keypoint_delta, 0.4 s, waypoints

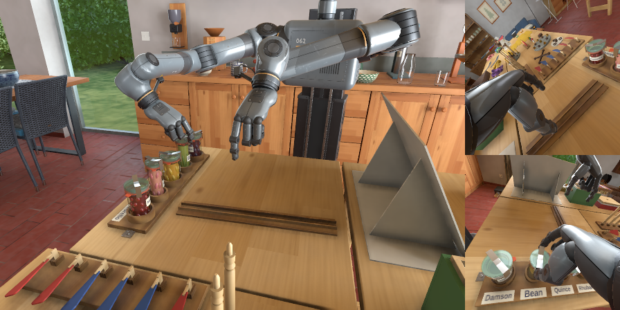R -162 334 864, 19 93 32, 77 6 -64, 26, tips 13 18 123, 26 76 124, 6 45 64, -14 43 56. L 34 269 636, 0 100 0, 42 0 91, 51, tips 17 0 123, 28 -92 125, 6 -44 75, -13 -40 67. Base. Camera 458, 0 41 91, 100 0 0

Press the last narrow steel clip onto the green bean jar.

R500495500513501491490499511t509544483i496453479m500500500r500500500 L499500500502500503499500495t500500500i500499500m500500500r500500500 B500500500
